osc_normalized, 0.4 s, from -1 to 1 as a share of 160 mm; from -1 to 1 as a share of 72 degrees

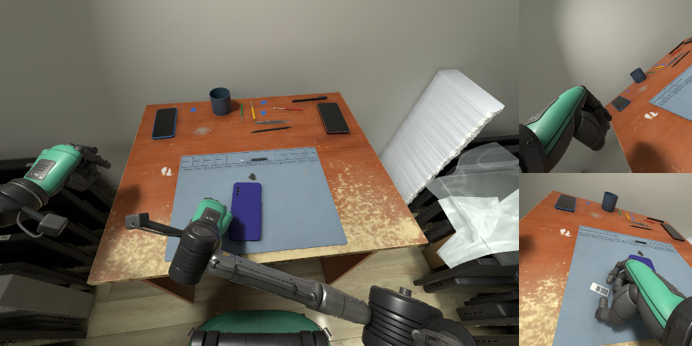R 364 143 761, 9 32 -94, 96 -28 0, 16, tips 17 25 106, 17 68 108, 6 44 74, -10 40 66, -21 39 60. L 461 360 870, 58 -12 -80, -79 15 -59, 0, tips 21 -44 80, 17 -48 125, 6 -44 74, -10 -40 67, -22 -39 60. Base. Head 0 44. Camera 148 0 1259, 60 0 -80, 0 -100 0

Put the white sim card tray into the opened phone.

[0.000, -0.003, -0.013, 0.000, 0.000, 0.000, 0.71, 0.002, 0.019, -0.002, 0.004, -0.016, -0.003, 0.000, 0.000, 0.000, 0.000, 0.000, 0.000, 0.000, 0.000, 0.000, 0.000, 0.000, 0.000, 0.000, 0.000, 0.000, 1.00, 0.000, 0.000, 0.000, 0.000, 0.000, 0.000, 0.000, 0.000, 0.000, 0.000, 0.000, 0.000, 0.000, 0.000, 0.000, 0.000, 0.000, 0.000, 0.000, 0.000]
